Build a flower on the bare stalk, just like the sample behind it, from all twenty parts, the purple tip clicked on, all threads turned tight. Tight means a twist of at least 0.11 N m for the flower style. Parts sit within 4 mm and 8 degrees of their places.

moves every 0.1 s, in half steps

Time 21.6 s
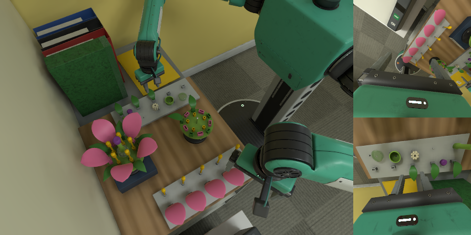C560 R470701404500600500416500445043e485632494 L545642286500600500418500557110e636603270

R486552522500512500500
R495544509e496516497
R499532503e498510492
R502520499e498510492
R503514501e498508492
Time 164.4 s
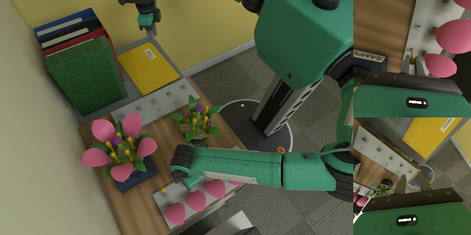C560 R475660436509600500516498599034e497622522 L505708304500600500558500418013e589613285

hold
hold
L504498500
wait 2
L503472501
L503442501
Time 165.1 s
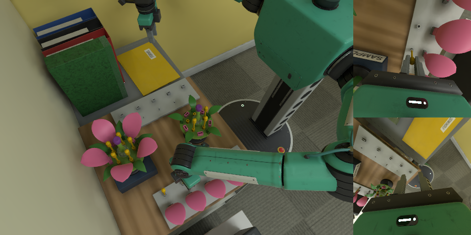C560 R475660436509600500516498599034e497622522 L505706305500600500558500418013e589612285

L504412509
L507392519500502500500e515448508
L509382531502510499500e515444513
L511386546502522499500e512448516
L514394560500540500500
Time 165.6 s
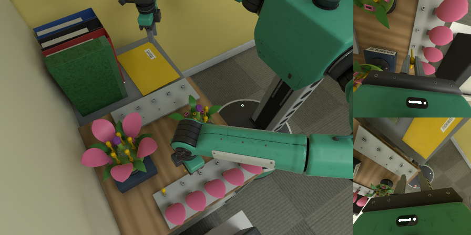C560 R475660436509600500516498599034e497622522 L507678311500600500551500414013e595598287

L517402572500556500500
L518412582499566498500
L518422591499574498500
L520434601499576498500
L523446607500574500500e479476530
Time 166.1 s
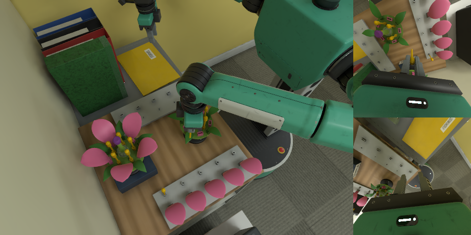C560 R475659436509600500516498599034e497622522 L511656334500600499491499400013e594589293

L524460613500574500500e473478535
L525472615500574500500
L523490611500568500500
L520510601500558500500
L515542577500540500500
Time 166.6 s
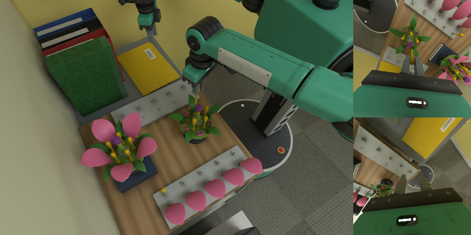C560 R475660436509600500516498599034e497622522 L517651364499600498433498426013e586585302

L511570550500526500500
L506590522502514499500e469538504
L504596505
L504584498
L504566498
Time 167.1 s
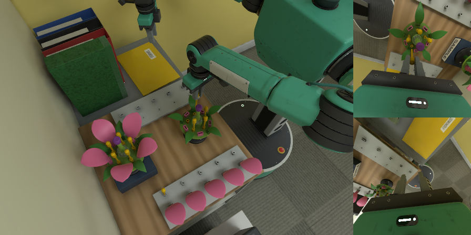C560 R475660436509600500516498599034e497622522 L518673371500600498424499435013e578595303

L502548499
L503534501
L504522500
L504514498
L502506499
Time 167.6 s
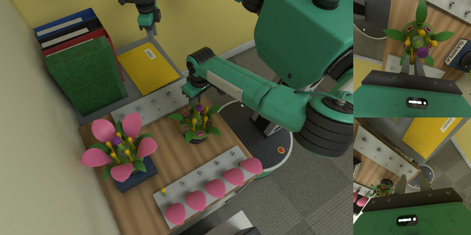C560 R475660436509600500516498599034e497622522 L518683371500600498424499435013e575599303

hold
hold
hold
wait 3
L504502498501500502500
L502504499
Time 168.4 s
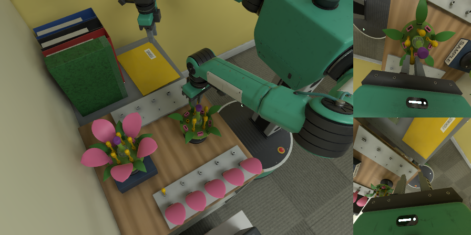C560 R475660436509600500516498599034e497622522 L518683371499600499424499435013e575599303

L502506499501500502500
L502508499
L504510498
L504510500
hold
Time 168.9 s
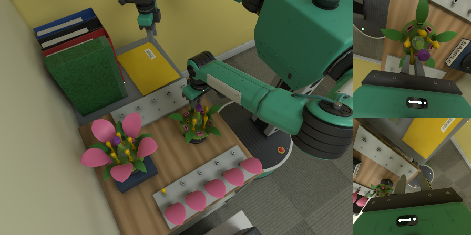C560 R475660436509600500516498599034e497622522 L518686371499600499424498435013e575601303

hold
L502498499
hold
L502500499
L502508499
L502514499
L504512498
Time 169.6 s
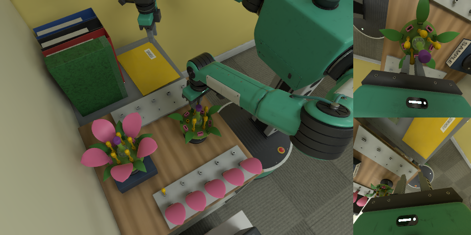C560 R475659436509600500516498599034e497622522 L518688371499600499424499435013e574602303

L504506498500500500511
hold
hold
hold
hold
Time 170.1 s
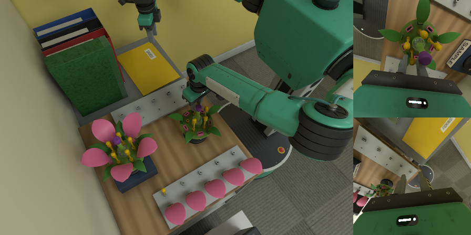C560 R475660436509600500516498599034e497622522 L518689371499600499424499435024e574603303

hold
L502472499
L502442499501498502500e512470503
L503418496501488502500
L501406488500476500500
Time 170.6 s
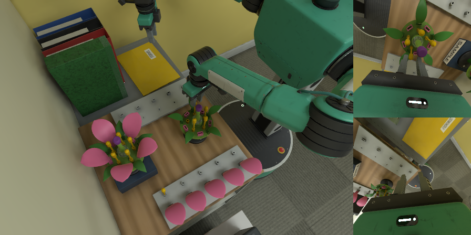C560 R475660436509600500516498599034e497622522 L518678371498600499426498432024e577597303

L490410461500454500500
L478424433500430500504
L471446418502414499500e530470492
L471466416502406499500
L471484416500404500500
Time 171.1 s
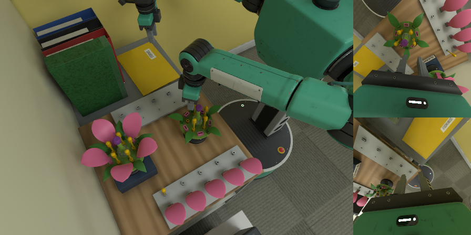C560 R475660436509600500516498599034e497622522 L511661354500600499484499401028e586587300

L470494415500402500500
L471502414500402500500
L471506414500402500500e502498499
L470512415501402502500e497500504
L471516416499404503500
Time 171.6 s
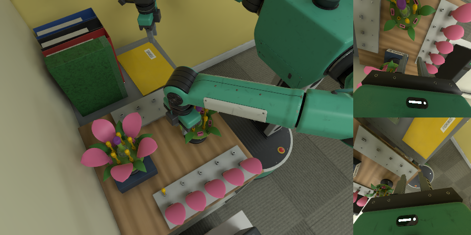C560 R475660436509600500516498599034e497622522 L502662331500600500569500428028e588586299

L471524418500404500500
L471528418500402500500e479530494
L472536420500402500500e479542488
L474542424498402501500e479556484
L475552425498406501500e474560488
